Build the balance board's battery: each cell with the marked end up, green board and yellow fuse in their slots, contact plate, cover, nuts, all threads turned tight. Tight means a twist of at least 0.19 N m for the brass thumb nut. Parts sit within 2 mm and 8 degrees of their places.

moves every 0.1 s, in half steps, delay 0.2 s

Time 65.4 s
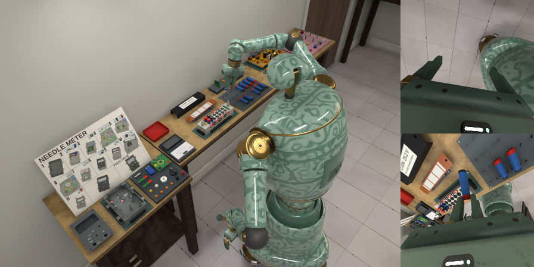C545 R522757589482595474594524525017e604708611 L518872433500600500570500571110e532765384

R457486435451528491500
R457490435451528491500
R455494438452526492500
R454494440452526492500
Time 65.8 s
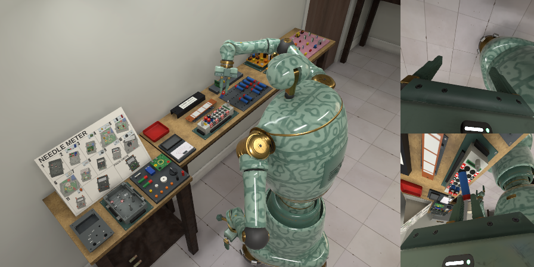C545 R512753574482581444598520497017e595714609 L518872433500600500570500571110e532765384

R455492438453528491500e479548494
R461504446458524492500e487548494
R472524462468518495500e492552494
R483528479481512498500
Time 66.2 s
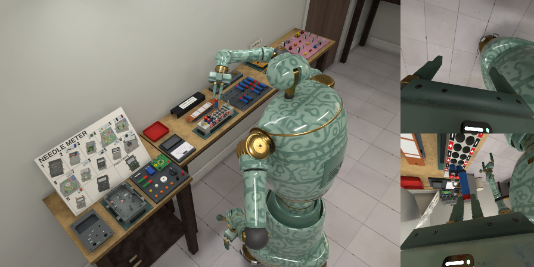C545 R503751561475559423596506473017e589725608 L518872433500600500570500571110e532765384

R495514491
hold
hold
hold
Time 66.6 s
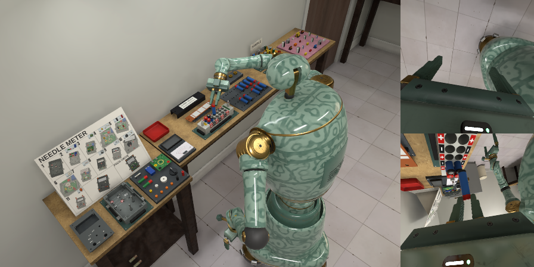C545 R500756557470550418594500466017e588733607 L518872433500600500570500571110e532765384

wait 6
R501520498499500502500
R503540500499498504500
R502542501
R500532500499500502500
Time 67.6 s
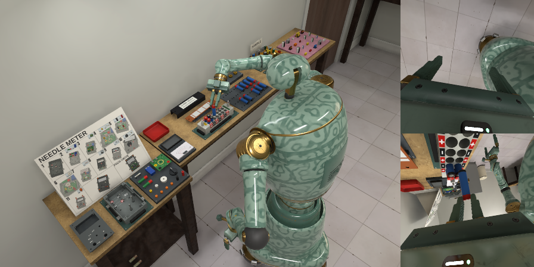C545 R500760557470549418594501467017e588735606 L518872433500600500570500571110e532765384

R501518498
R501506498
hold
hold
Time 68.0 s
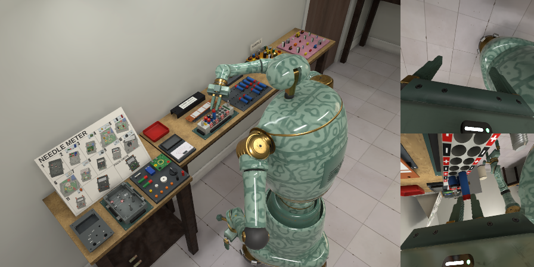C545 R500765557470548418594502466017e588738606 L518872433500600500570500571110e532765384

R501518498
R501536498
R501534498
R501522498
R500510500
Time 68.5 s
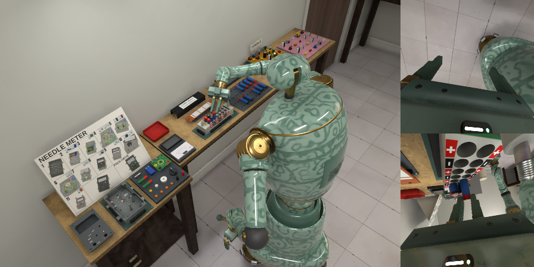C545 R500770557470548418594502466017e588740605 L518872433500600500570500571110e532765384

R500504500
hold
hold
R501498498500500500510
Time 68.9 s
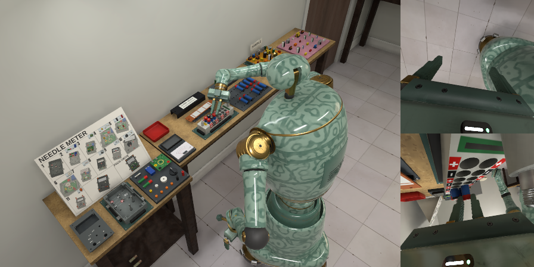C545 R500772557470548418594502466017e588742605 L518872433500600500570500571110e532765384

R501498498500500500505
hold
hold
R502494501
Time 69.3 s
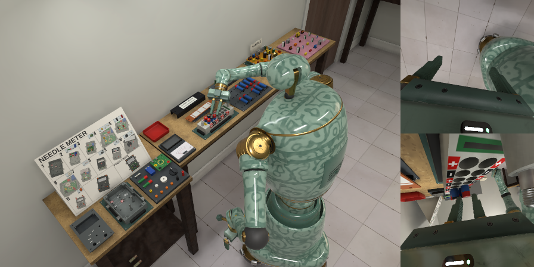C545 R500772557470548418594502466022e588742605 L518872433500600500570500571110e532765384

R503462505502500501500
R510432513506498502500
R541444545519490502500
R569474581532482505500
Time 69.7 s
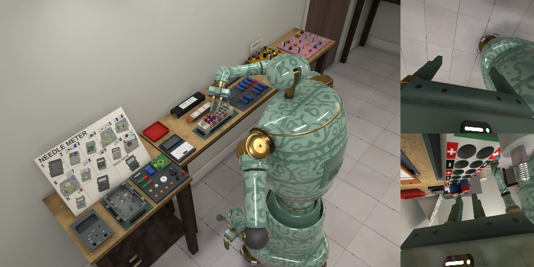C545 R500767558470549418594503467022e589740606 L518872433500600500570500571110e532765384

R584494603539478509500
R587504606544476509500
R585510605549472509500
R580514598551470507500
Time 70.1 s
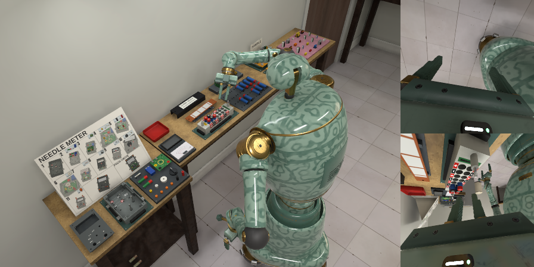C545 R514762576476566429597515481022e598729611 L518872433500600500570500571110e532765384

R571520590553470507500e552454506
R561522580552472509500
R552524573554472510500
R547526566554470510500
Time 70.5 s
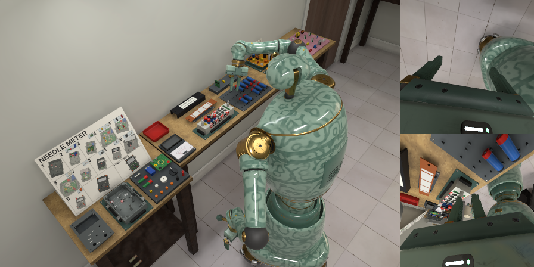C545 R530765596481587455596525509022e610719614 L518872433500600500570500571110e532765384

R542526562552470509500
R541524561552472509500
R539522560552472509500
R539522560551472510500
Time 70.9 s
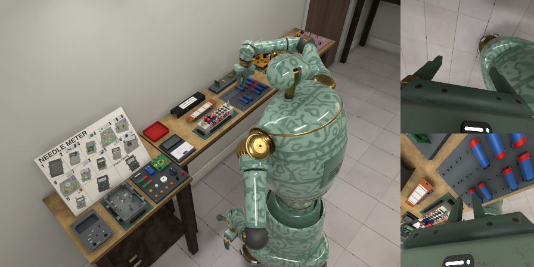C545 R539771611480597488589524539022e621715614 L518872433500600500570500571110e532765384

R538520558551474510500
R536522554551474510500
R529530544542478508500
R522538530529484505500
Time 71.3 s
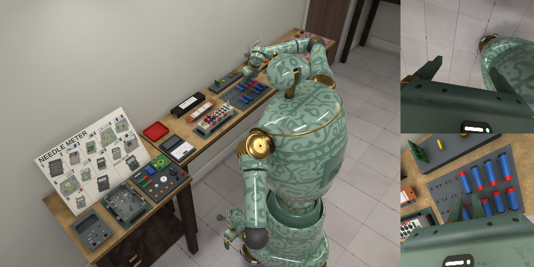C545 R547776624470593521577510563022e634716613 L518872433500600500570500571110e532765384

R512530517516492503500
R505514507
hold
hold
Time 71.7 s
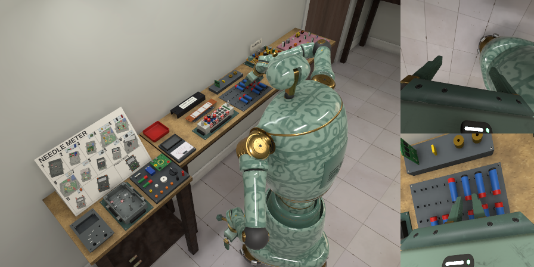C545 R551783630464587535570500571022e642721612 L518872433500600500570500571110e532765384

hold
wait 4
R501518498
R501532498500500503500
R500530500
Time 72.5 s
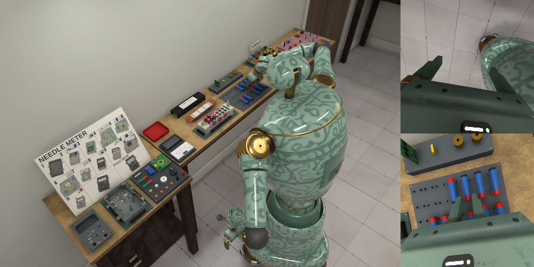C545 R551784630464587535570501571022e641721612 L518872433500600500570500571110e532765384

R500520500500500500500
R501510498
hold
hold
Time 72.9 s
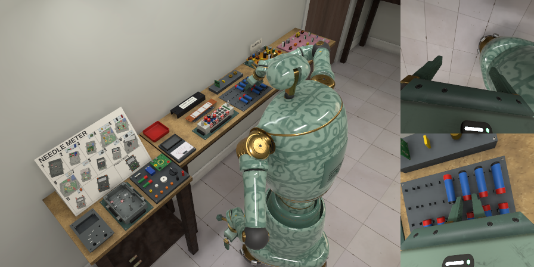C545 R551789630464586535570501571022e641723612 L518872433500600500570500571110e532765384

R500502500500500500494
hold
R500502500500500500494
hold
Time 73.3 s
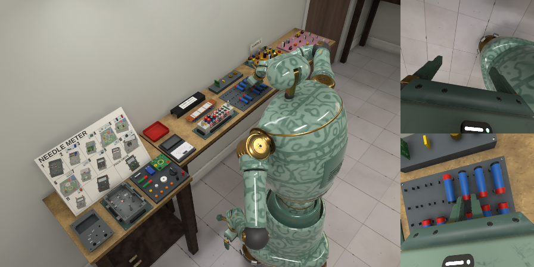C545 R551789630463586535570501571018e641723612 L518872433500600500570500571110e532765384

R497484495496500499500
R492450488491502498500
R473426470481510492500
R454422442463518486500
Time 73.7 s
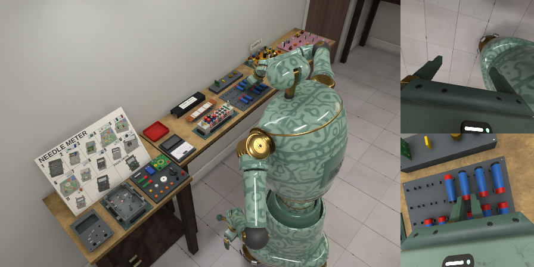C545 R551784629464587533571502571017e641721612 L518872433500600500570500571110e532765384

R439426426453522482500e402448511
R434428416448524481500
R434432416448524481500
R434440416447522483500
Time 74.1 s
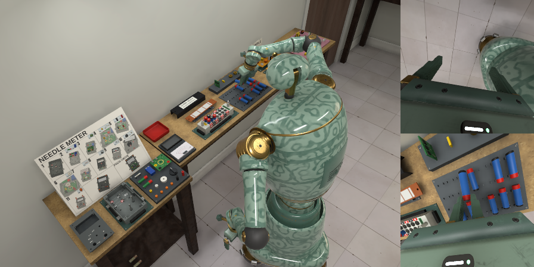C545 R539768614479598507582513556017e622711614 L518872433500600500570500571110e532765384

R434450416447522483500
R432458415447524483500
R432466415450524483500
R433478418450524483500
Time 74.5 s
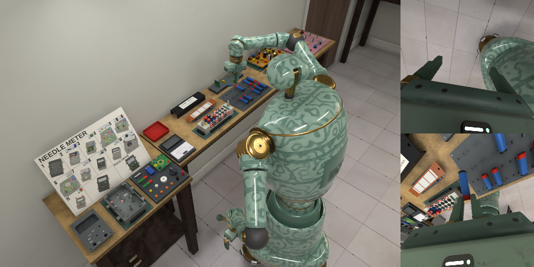C545 R527758598491596474591519538017e606708612 L518872433500600500570500571110e532765384

R433484418448524484500
R431490416448524484500
R430492418448524484500
R430492421448524484500
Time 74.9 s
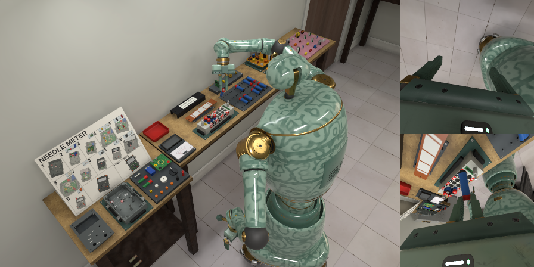C545 R512753579497580440598515514017e588713606 L518872433500600500570500571110e532765384

R438502430454522484500
R455524448466516488500
R473528470481510495500
R489516488493506499500
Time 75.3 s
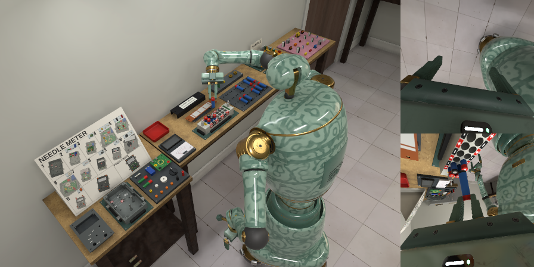C545 R497754562494553415600501494017e572727597 L518872433500600500570500571110e532765384

hold
R503500500500500500500
hold
hold
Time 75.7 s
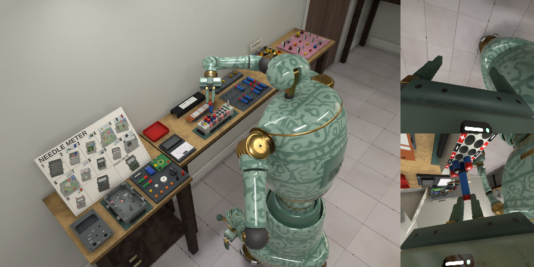C545 R496756560492550413600500492017e571729597 L518872433500600500570500571110e532765384

hold
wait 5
R502520501500500503500
R502540501
R502542501
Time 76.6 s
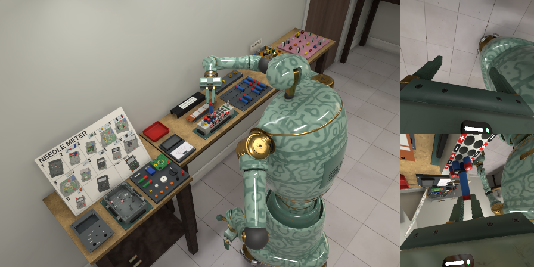C545 R496756560493550414600501492017e571729597 L518872433500600500570500571110e532765384

R502534501
R501518498
hold
hold
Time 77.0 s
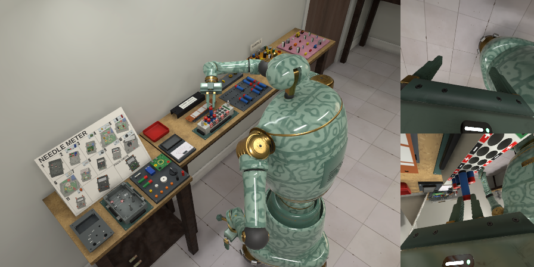C545 R496765561492550414600502492017e572734596 L518872433500600500570500571110e532765384

hold
R502520501
R502540501
R501538498
R501524498
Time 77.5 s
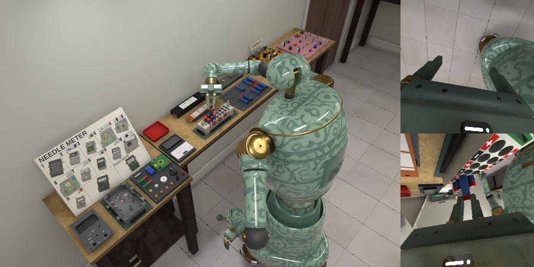C545 R496769561492550414600502492017e571736595 L518872433500600500570500571110e532765384

R500512500
hold
hold
hold
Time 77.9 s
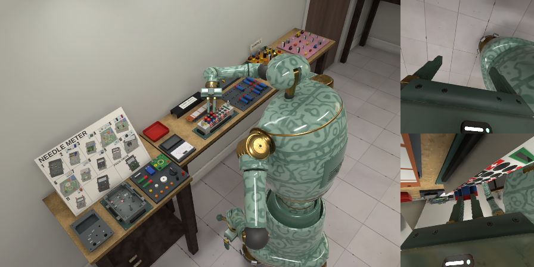C545 R496773561492550414600501492017e571738595 L518872433500600500570500571110e532765384

R501498498499500502510
R501498498499500502505
hold
hold
R502480501502500501500
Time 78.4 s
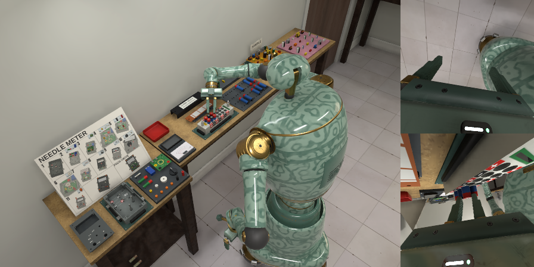C545 R496773560492549413600502492022e571738595 L518872433500600500570500571110e532765384

R505444504503498500500
R532436515515494504500
R573460533531484509500
R601488550543478517500
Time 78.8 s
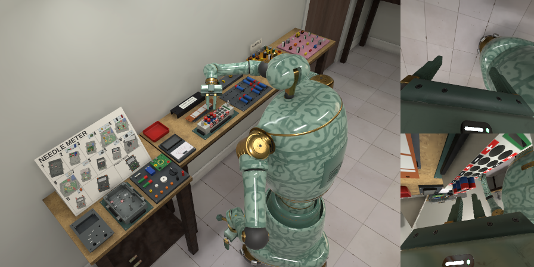C545 R497766561493551414600503493022e572735596 L518872433500600500570500571110e532765384

R604504556547476518500e594446550
R594512552549476516500
R585518548552474516500
R573520543552474516500
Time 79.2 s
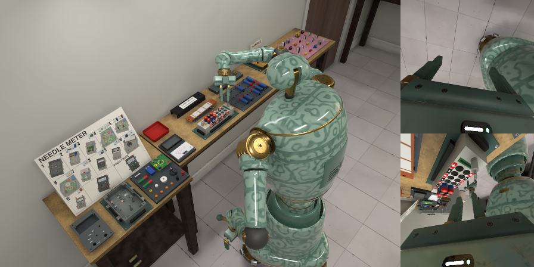C545 R519764573496578438598516513022e594722610 L518872433500600500570500571110e532765384

R561522539552474516500
R554524535552474516500
R548526533552476516500
R545524534550476517500
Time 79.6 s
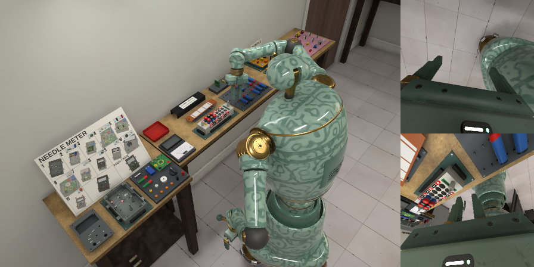C545 R532768581493594467592519535022e605716612 L518872433500600500570500571110e532765384

R542522534550476517500
R543522532552476516500
R542522531552476516500
R537526527544478515500
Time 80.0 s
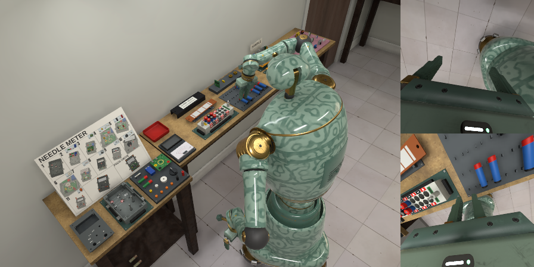C545 R541774589482598502581514557022e617713614 L518872433500600500570500571110e532765384

R528536520534484512500
R516534513522490508500
R506520505
hold
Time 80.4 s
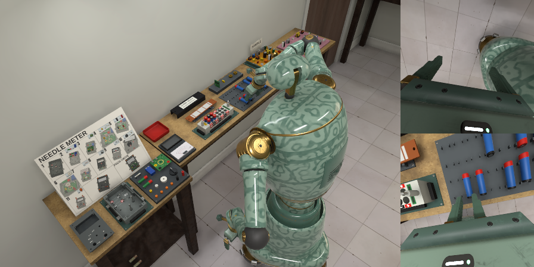C545 R548782594469591529570502571022e626715614 L518872433500600500570500571110e532765384

hold
R500500500
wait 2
R503518500
R503534500
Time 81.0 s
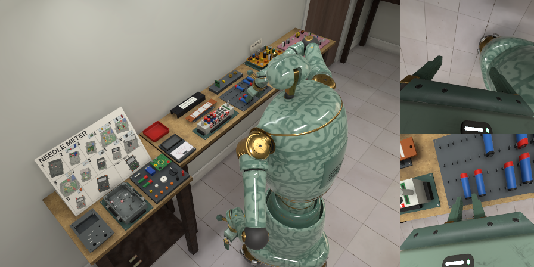C545 R548783594469590529570501571022e626715614 L518872433500600500570500571110e532765384

R500532500
R500520500500498500500
R501510498
hold
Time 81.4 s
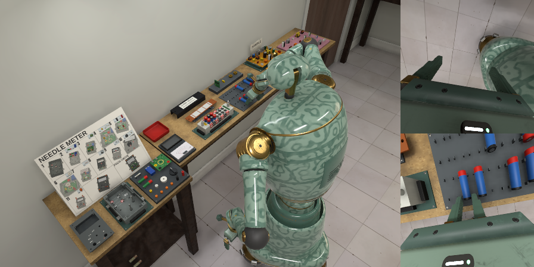C545 R549788595469590529570501571022e625718614 L518872433500600500570500571110e532765384

hold
R501502498500500500494
hold
R501502498498500499494
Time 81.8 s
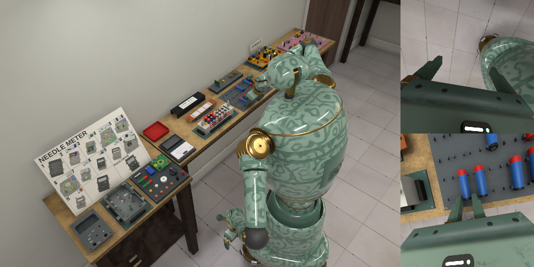C545 R549789595468590529570501572022e625718614 L518872433500600500570500571110e532765384

hold
R500496500498500499494
R497470497496502499500
R488440496491506498500
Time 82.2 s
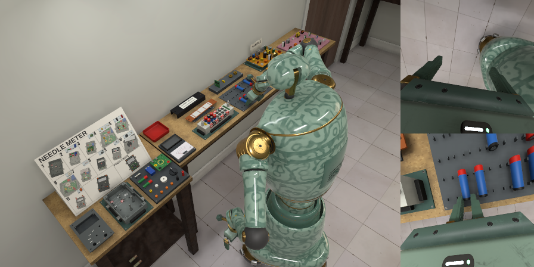C545 R549789595469590529570501572017e625718614 L518872433500600500570500571110e532765384

R470430489476512491500
R450432483462520487500
R441436478454522486500
R440436475452524487500
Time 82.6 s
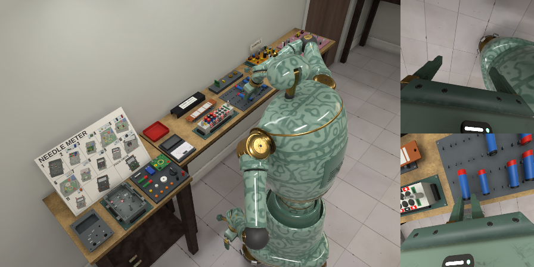C545 R544777593475595519575507566017e623713614 L518872433500600500570500571110e532765384

R444440473452524487500
R445444469452522487500
R448454466454522486500
R449460464454524486500
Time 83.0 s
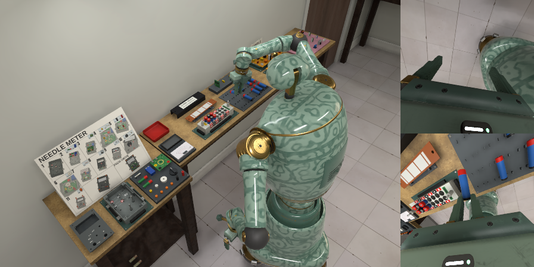C545 R532764587487598486586518547017e610709612 L518872433500600500570500571110e532765384

R452468464453524488500
R456476462453522488500
R457484458453522485500
R457488455453524485500
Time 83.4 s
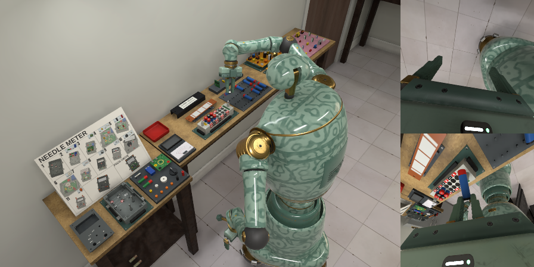C545 R521755579492589454595521524017e598711610 L518872433500600500570500571110e532765384

R459490455453524488500
R461492456453524488500
R460492457454524486500
R460494457454522486500
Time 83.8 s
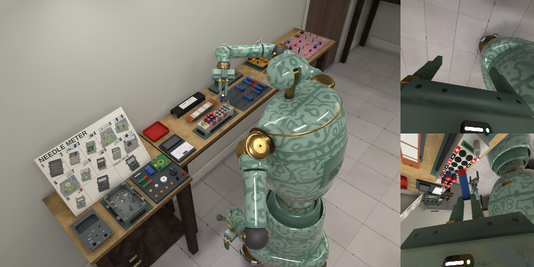C545 R512753569492568427599514501017e589720607 L518872433500600500570500571110e532765384

R468512467465518490500
R481528479477512494500
R490522490488506498500
R498508496
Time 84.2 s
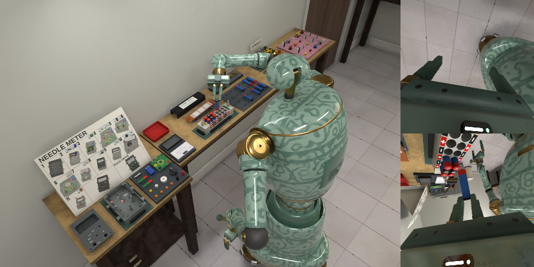C545 R504755561485543411599501484017e584733604 L518872433500600500570500571110e532765384

R501500498500500500500
hold
hold
hold
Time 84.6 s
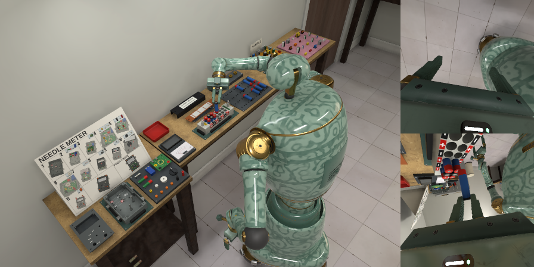C545 R503756561484542411599500483017e584735604 L518872433500600500570500571110e532765384

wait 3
R503518500500500503500
R504538501499500504500
R504542501
R503534500
R501518498502500501500
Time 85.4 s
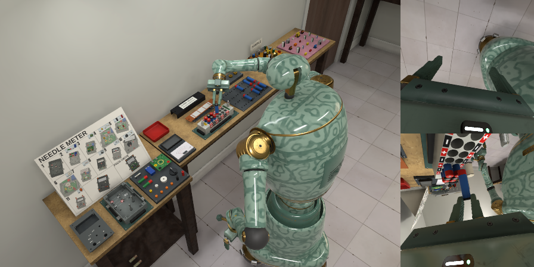C545 R504761561484541410599502483017e585738604 L518872433500600500570500571110e532765384

hold
R500500500
hold
R501502498
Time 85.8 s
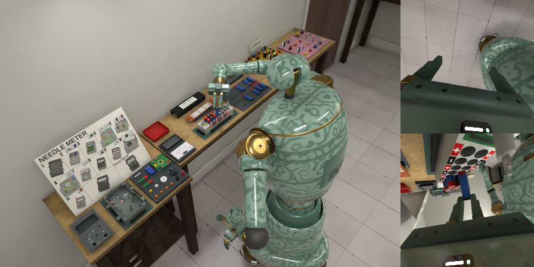C545 R504765561483542411598503483017e585740604 L518872433500600500570500571110e532765384

R501514498
R501526498
R500524500
R500518500
hold
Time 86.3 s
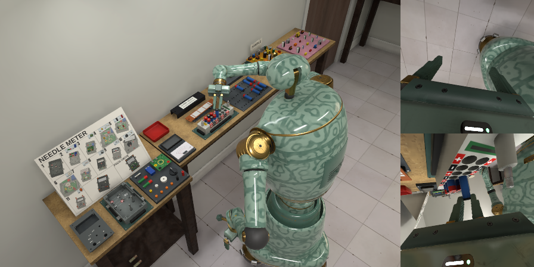C545 R504768561483542411598503483017e585741603 L518872433500600500570500571110e532765384

hold
hold
R503500500500500500510
R503500500500500500505
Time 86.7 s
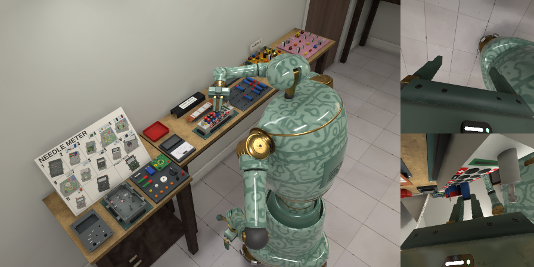C545 R504771561483542411598503483017e585742603 L518872433500600500570500571110e532765384

hold
R500498500
R500480500
R502448501
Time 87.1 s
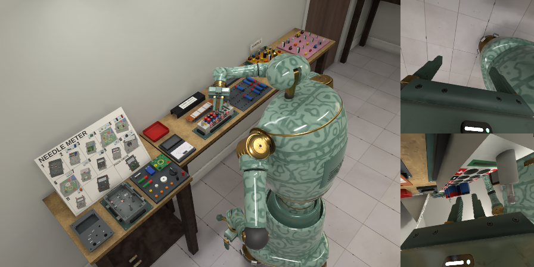C545 R504771561483542411598503483022e585742603 L518872433500600500570500571110e532765384

R521438512512494504500
R552458531531486509500e539438529
R572484545542480511500e553434530
R580498551547478512500
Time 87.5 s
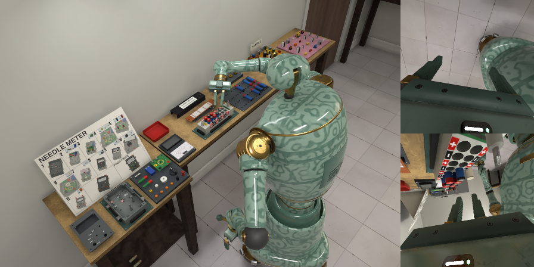C545 R507761563485547413599506486022e586737605 L518872433500600500570500571110e532765384

R577508551548476513500
R575512550548476513500
R569516548548476513500
R563518546548476513500
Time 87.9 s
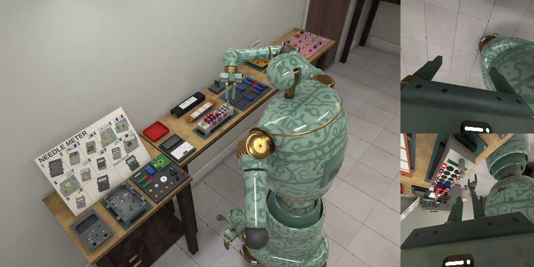C545 R523761574491574433598518506022e599725611 L518872433500600500570500571110e532765384

R557522544550476512500
R551524541550476512500
R548526539548476513500
R544526538548476513500
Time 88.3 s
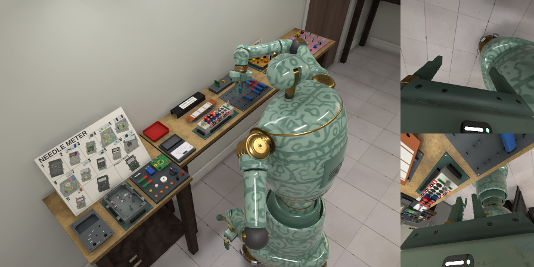C545 R538767585490594466592522534022e614716614 L518872433500600500570500571110e532765384

R542526537548476513500
R542526537548478513500
R542524537548478513500
R541522535548478513500
